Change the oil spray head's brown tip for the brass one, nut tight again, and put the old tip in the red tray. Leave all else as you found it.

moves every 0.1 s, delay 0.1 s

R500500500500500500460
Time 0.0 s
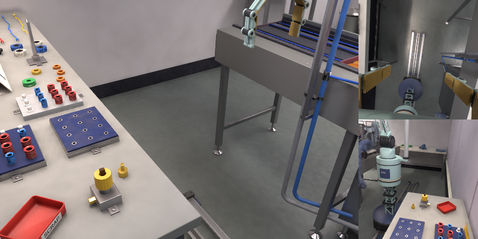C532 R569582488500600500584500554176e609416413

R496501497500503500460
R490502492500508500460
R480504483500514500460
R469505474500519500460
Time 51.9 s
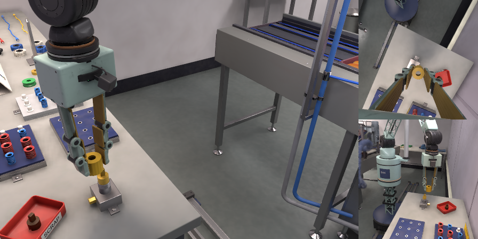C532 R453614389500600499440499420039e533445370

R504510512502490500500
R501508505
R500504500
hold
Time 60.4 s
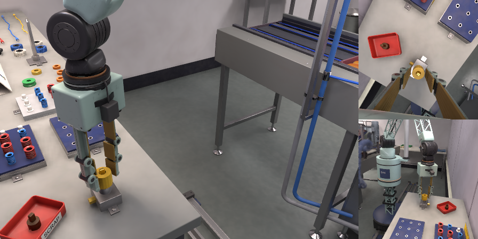C532 R455630394500600500540500592052e526453375

R500500500500460500500
R500500500500460500500
R500500500500461500500
R500500500500461500500
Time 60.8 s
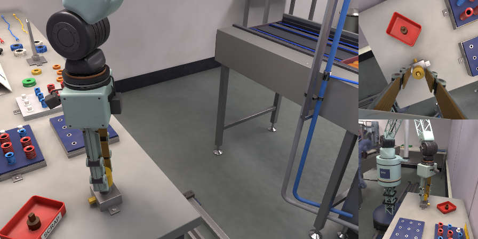C532 R455630394500600500480500598052e526453375

R500500500500460500500
R500500500500460500500
R500500500500460500500
R500500500500461500500
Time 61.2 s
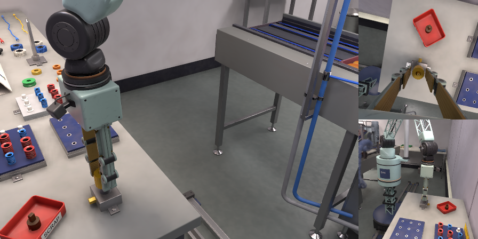C532 R455630394500600500427500568052e526454375

R500500500500461500500
R500500500500460500500
R500500500500460500500
R500500500500461500500
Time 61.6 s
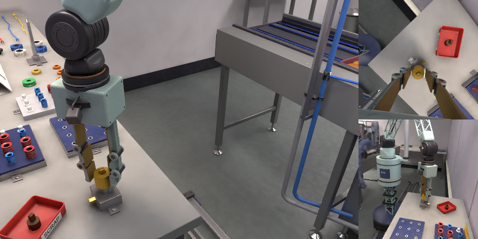C532 R455630394500600500401500514052e526454375

R501500500500465500460
R500500500500481500460
R500500500500500501460
R500500500500520500500
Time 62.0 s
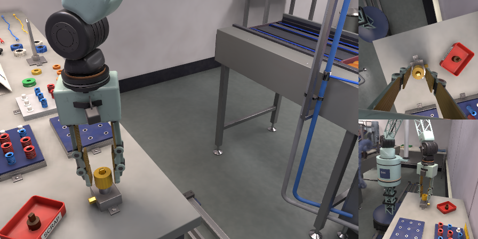C532 R455630394500600500401500485043e526453375

R500500500500534500460
R500500500500540500490
R500500500500541500490
R500500500500541500490
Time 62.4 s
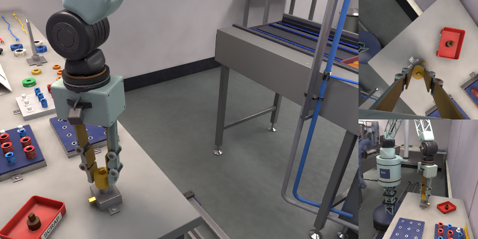C532 R455630394500600500406500533039e526454375

R500500500500540500500
R500500500500540500500
R500500500500540500500
R500500500500540500500
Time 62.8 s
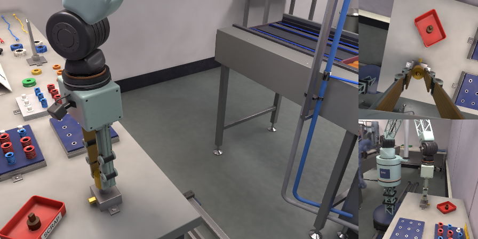C532 R455630394500600500442500582039e526454375

R500500500500539500500
R500500500500539500500
R500500500500540500500
R500500500500540500500
